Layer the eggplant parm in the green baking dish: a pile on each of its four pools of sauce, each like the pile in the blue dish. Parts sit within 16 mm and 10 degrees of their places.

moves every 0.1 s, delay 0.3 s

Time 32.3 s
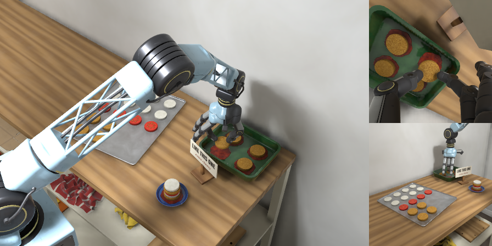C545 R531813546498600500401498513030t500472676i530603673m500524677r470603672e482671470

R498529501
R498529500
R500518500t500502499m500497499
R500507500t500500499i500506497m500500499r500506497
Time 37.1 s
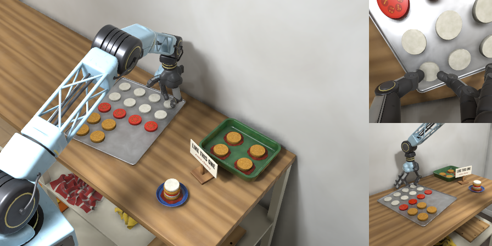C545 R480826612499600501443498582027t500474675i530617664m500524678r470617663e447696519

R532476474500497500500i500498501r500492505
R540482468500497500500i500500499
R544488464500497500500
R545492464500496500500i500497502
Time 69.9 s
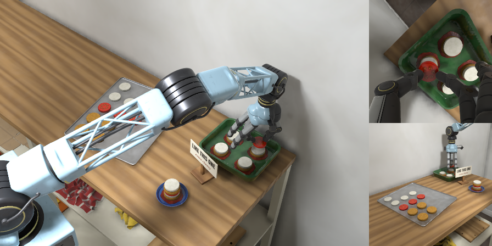C545 R565812545498600500401498487026t500473676i530603672m500522677r470602673e494695468

R500521501t500501499i500505497m500500499r500506496
R501509500t500496500i500515490m500506500r500515490
Rt500493501i500516489m500510501r500519486
Rt500493501i500515489m500510501r500515489
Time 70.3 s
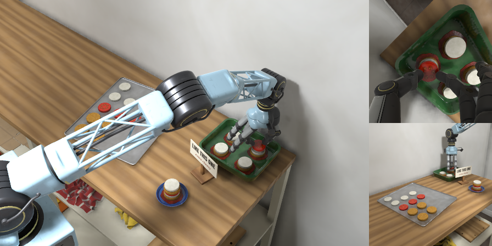C545 R565818545498600500401498487026t500473676i530603672m500522677r470603672e494698469

Rt500495500i500510492r500509493
hold
R500498500
R500493500
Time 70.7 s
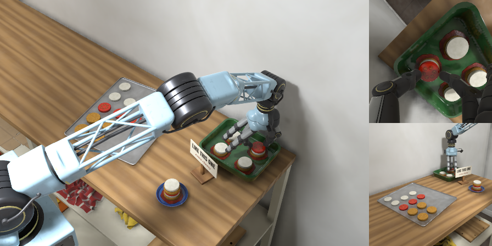C545 R565819545498600500401498487041t500467676i530621660m500531678r470623659e495699469

R498487501
R488486505
R475489510
R460493516
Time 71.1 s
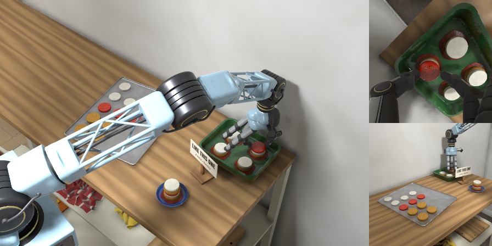C545 R565817545499600500401499487044t500465676i530625657m500533678r470625657e495698469

R451495519
R448497521
R447498521
R447499521
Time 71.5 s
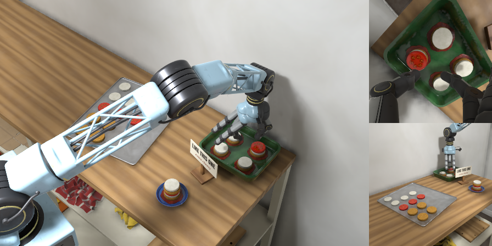C545 R553813550499600500401499487044t500465676i530625657m500533678r470625657e491690470

R447498521
R448498521
R447499521
R447500521
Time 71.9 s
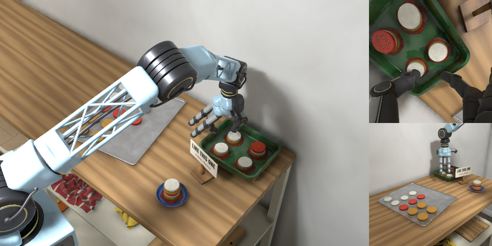C545 R532812558499600500401499487044t500465676i530625657m500533678r470625657e484680475

R447500521
R447500521
R447500521
R447500522
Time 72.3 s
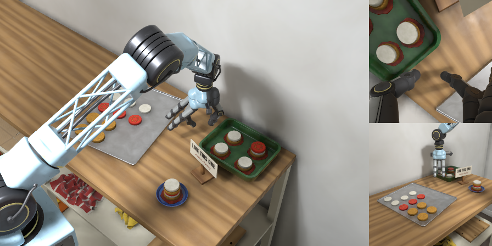C545 R510812566499600500401499487044t500465676i530625657m500533678r470625657e476673481

R447501522
R447501521
R448501521
R447501520
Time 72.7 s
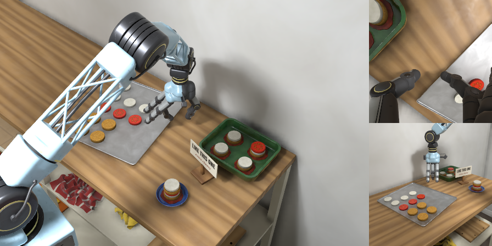C545 R488812575499600500401499487044t500465676i530625657m500533678r470625657e467669489

R447501521
R447501521
R447502521
R447503521
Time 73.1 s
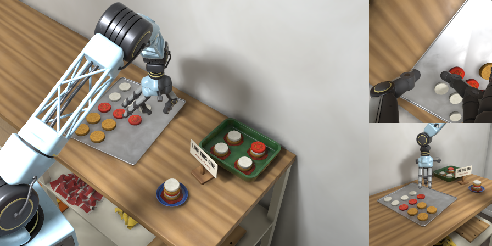C545 R467813583499600500401499487044t500465676i530625657m500533678r470625657e457667497

R448504521
R448504521
R448504520
R447505521
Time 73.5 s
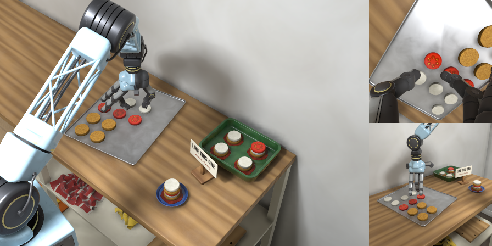C545 R445814592499600500401499487044t500465676i530625657m500533678r470625657e446667505

R449506520
R456508517
R467507513
R482504507
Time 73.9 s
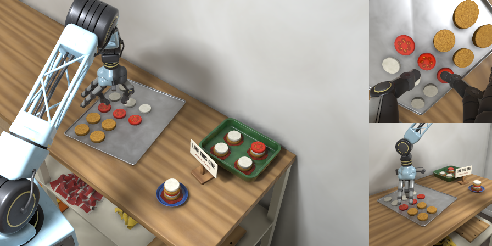C545 R423816600499600500401499487044t500465676i530625657m500533678r470625657e434669513

R493502503
R500500500
hold
hold
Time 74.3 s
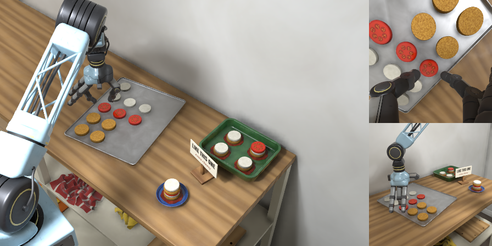C545 R412818604499600500401499487044t500465676i530625657m500533678r470625657e426672519

hold
R500512502
R500523503t500501500m500498500
R500524503t500505500m500495500
R500514501
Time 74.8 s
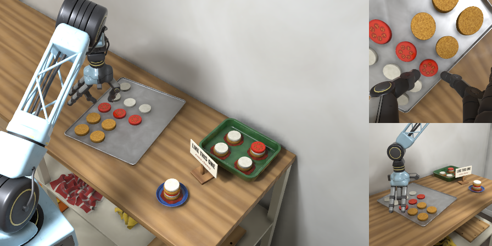C545 R412818604499600500401499487044t500465676i530625657m500533678r470625657e426672519

R500505499t500505500m500495500
Rt500504500m500495500
Rt500504500m500495500
Rt500505500
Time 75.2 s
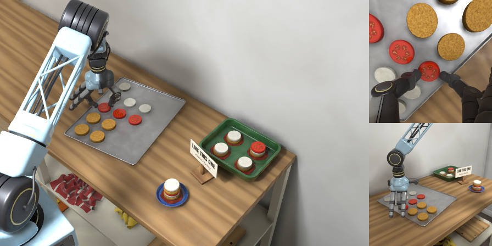C545 R412826605499600500401499487038t500468676i530625657m500529678r470625657e426678522

Rt500502500i500499500m500497499
Rt500503499i500494505m500493498r500497503
R501500500i500493506r500493506
R501493500i500493506r500491507
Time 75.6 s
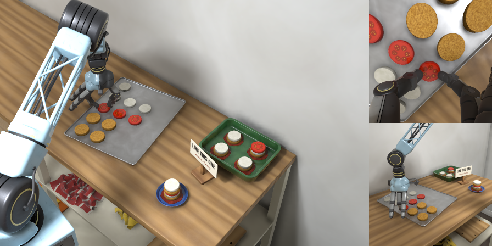C545 R411826605499600500401499487030t500473676i530624657m500526678r470625657e426678522

R503484500i500492506r500492506
R514477501i500492506r500492506
R527475502500501500500i500492505r500492505
R543480503500502500500i500492505r500493505
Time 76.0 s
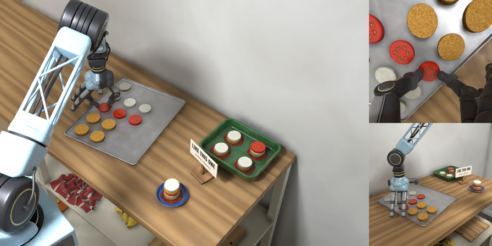C545 R412825606499600500401499487029t500472675i530617663m500525678r470617664e426678522

R553484503500503500500i500493504r500495503
R558488500i500495503r500495503
R559490498500502500500
R559492495500503500500
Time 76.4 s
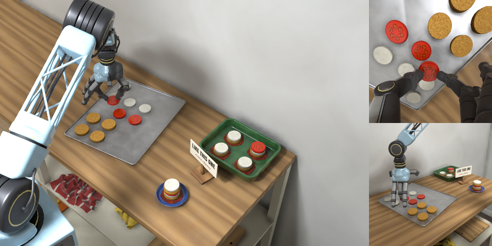C545 R424816607499600500401499488028t500472675i530607670m500524678r470608669e431674518

R559494492500503500500i500499501r500498501
R558495489500503500500
R558496487
R557496484500503500500i500499500
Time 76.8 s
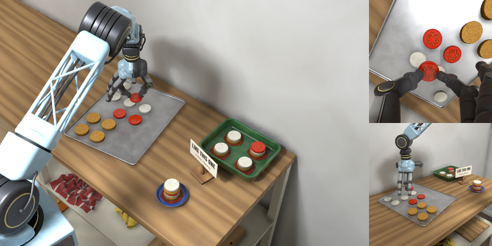C545 R448812606499600500400499492027t500472675i530604672m500523678r470604672e442675513

R556497481500503499500
R555497478500503499500
R553497476500503500500
R553498473500503500500
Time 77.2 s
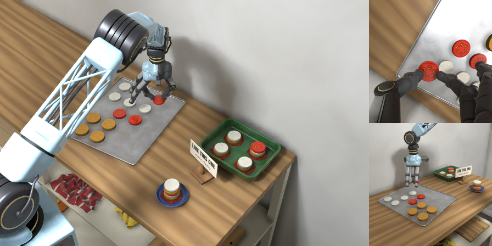C545 R472811601498600500400498496027t500473675i530602673m500523678r470603672e453677507

R552499470500503500500
R550499468500503499500
R548499466500503499500
R546500463500503500500
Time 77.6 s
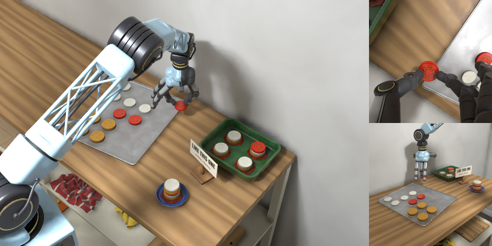C545 R494810591498600500400498500027t500473675i530602672m500523678r470603672e463678499

R545500461500503500500
R543500459500503500500
R541500457
R538501455499502500500
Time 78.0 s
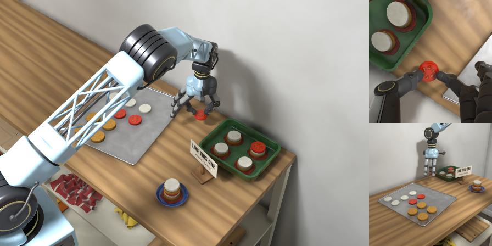C545 R513810577499600500400499504027t500473675i530602672m500522677r470603672e472678490

R537501453499503500500
R535502452500503500500
R533502451500502500500
R532502450500502500500
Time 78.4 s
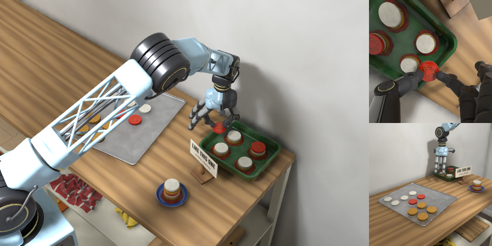C545 R530810559499600500400499507027t500473675i530602672m500522677r470603672e480676479

R530502452500502500500
R526503458500502500500
R522503468500502500500
R513502483
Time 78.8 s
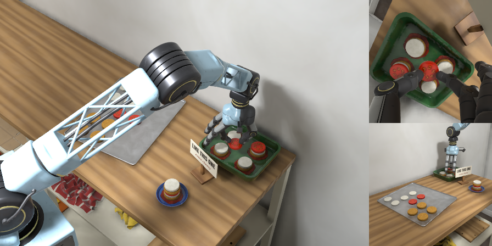C545 R544811540499600500401499511027t500473675i530602672m500522677r470603672e486675466

R505501494
hold
hold
R500512501
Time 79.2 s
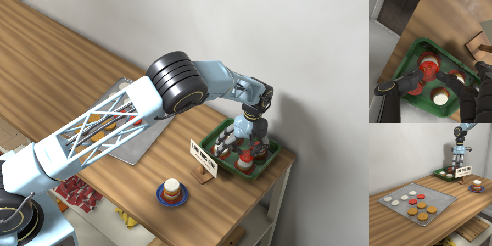C545 R551812528498600501401498513027t500473675i530602672m500522677r470603672e490675458

R499522501
R499521501t500500499i500506497m500500499r500505497
R499509500t500496500i500516490m500506500r500515490
R499501499t500493501i500519487m500510501r500516489
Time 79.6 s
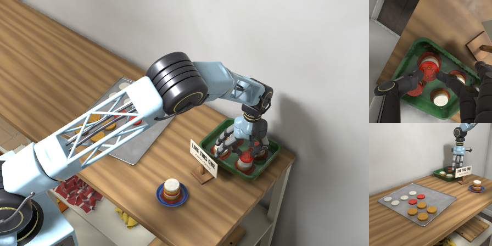C545 R551815529498600500401498513027t500473675i530602672m500522677r470603672e491676458

Rt500493501i500515488r500515489
Rr500509492
hold
R500498500
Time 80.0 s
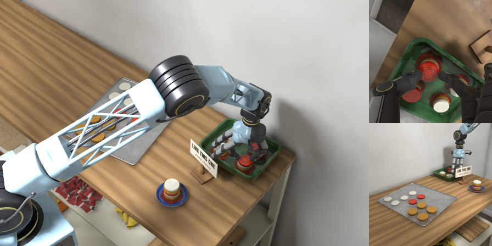C545 R551819529499600500401498513037t500469676i530619662m500529678r470617663e492679460

R500493500i500501499r500502499
R499487502i500501500
R492485511500502500500
R483489522500504500500
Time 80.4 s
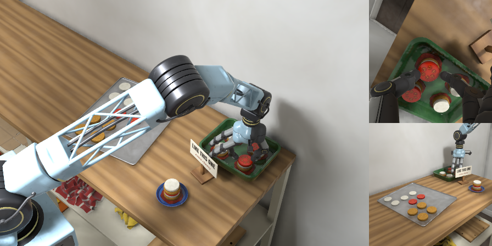C545 R551819529498600500401498513043t500466676i530624657m500532678r470624657e492679460

R472494534500505500500
R465496540500505500500
R460497542500505500500
R458498541500505500500
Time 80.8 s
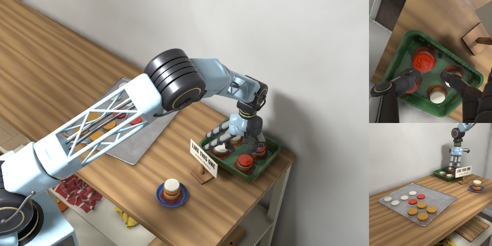C545 R546814535499600501401498516043t500465676i530625657m500532678r470625657e489676461

R457499539500506500500
R457498538500507500500
R455499536500507500500
R454500535500507500500
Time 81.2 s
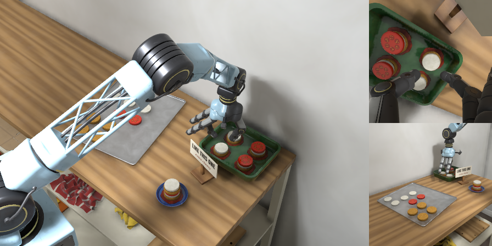C545 R530813551499600501403499523043t500465676i530625657m500532678r470625657e482673473

R452500533500507500500
R451499532500507501500
R450500530500507501500
R450501528500507500500
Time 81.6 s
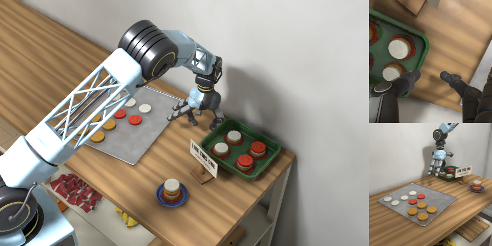C545 R512813565499600501406499533043t500465676i530625657m500532678r470625657e473671484

R449502526500507500500
R448501525500507500500
R447501523500507500500
R447501522500506500500
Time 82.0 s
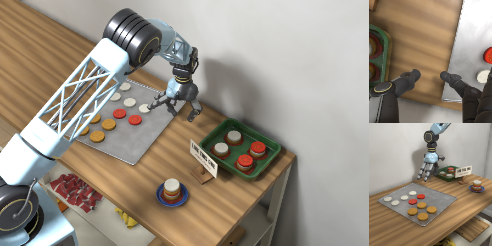C545 R491813577499600501410499543043t500465676i530625657m500532678r470625657e462669494

R446503520500506500500
R445504518500506501500
R444504517501506501500
R445504516501506500500
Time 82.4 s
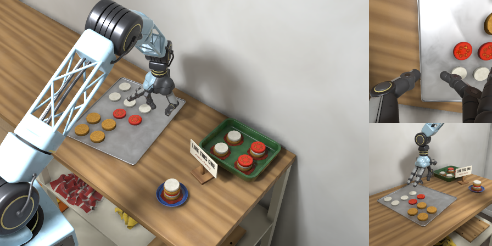C545 R469813586499600500414499551043t500465676i530625657m500532678r470625657e450666502

R444505513500506500500
R446507512500506500500
R454508511500505500500
R464508509500504500500
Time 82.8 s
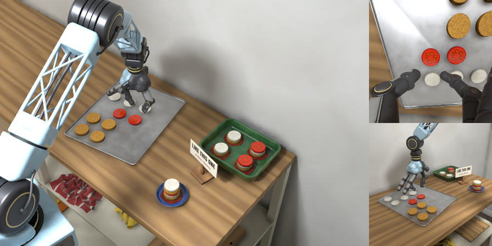C545 R447815593499600501419499559043t500465676i530625657m500532678r470625657e438665509

R480505506
hold
hold
R501500499
